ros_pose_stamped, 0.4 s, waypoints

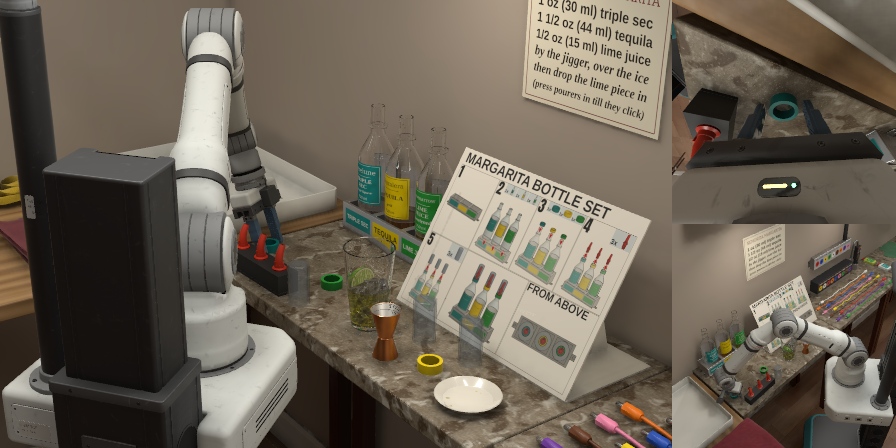R 619 116 15, -4 -30 -95, 99 -13 -1, 54. Base. Camera -1195 -640 865, 88 30 -38, 32 -95 0
pose: {position: {x: 0.6192, y: 0.1163, z: 0.0154}, orientation: {x: 0.741, y: 0.653, z: -0.118, w: 0.100}}
gripper: {position: 0.0542}
base: {forward: 0.0000, left: 0.0000, turn_left: 0.000}

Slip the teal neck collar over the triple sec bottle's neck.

pose: {position: {x: 0.6196, y: 0.1164, z: 0.0155}, orientation: {x: 0.741, y: 0.653, z: -0.118, w: 0.100}}
gripper: {position: 0.0442}
base: {forward: -0.0003, left: 0.0000, turn_left: 0.000}
